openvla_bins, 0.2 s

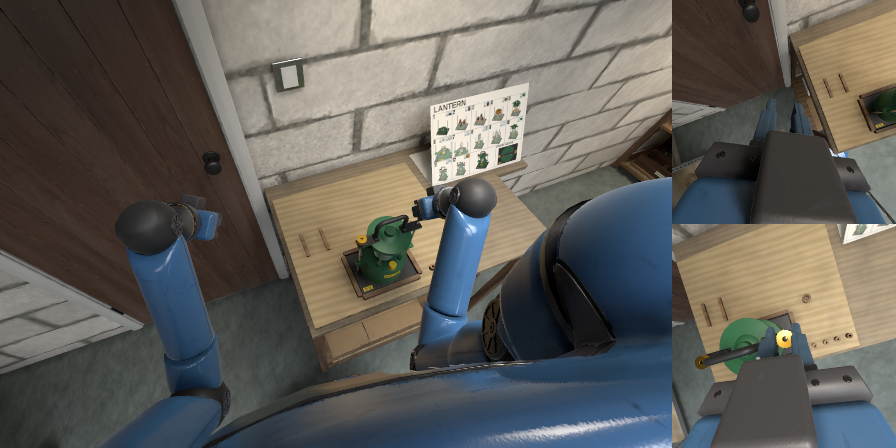R 219 -35 755, -12 5 99, 97 -19 13, 22. L -270 -12 630, -7 -7 100, 98 20 8, 24. Base. Camera 885, 0 -56 -83

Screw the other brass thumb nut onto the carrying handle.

128 134 135 128 128 128 48 128 128 128 128 128 128 65 128 128 128
